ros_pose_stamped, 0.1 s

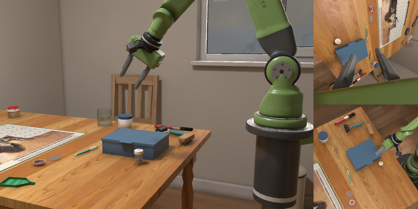R 357 296 1031, 47 33 -82, 53 64 56, 52. Camera -613 606 1142, 91 -38 -18, -39 -92 0
pose: {position: {x: 0.3570, y: 0.2955, z: 1.0314}, orientation: {x: 0.343, y: 0.890, z: 0.250, w: 0.166}}
gripper: {position: 0.0519}

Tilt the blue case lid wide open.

pose: {position: {x: 0.3580, y: 0.2982, z: 1.0089}, orientation: {x: 0.165, y: 0.949, z: 0.173, w: 0.207}}
gripper: {position: 0.0440}
